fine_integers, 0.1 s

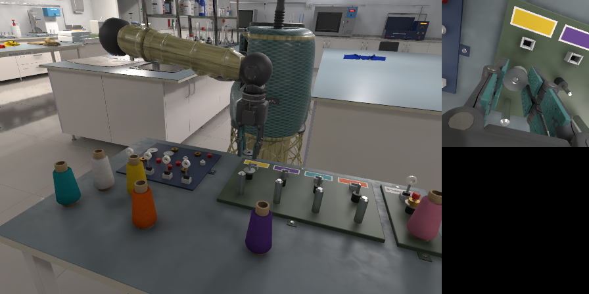R 626 -75 104, 0 0 -100, 21 98 0, 31. Camera 1363 -63 455, -90 -12 -43, -14 99 3
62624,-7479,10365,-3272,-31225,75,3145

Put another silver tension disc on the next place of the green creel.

64366,-2360,10675,-3277,-31281,-9,2164
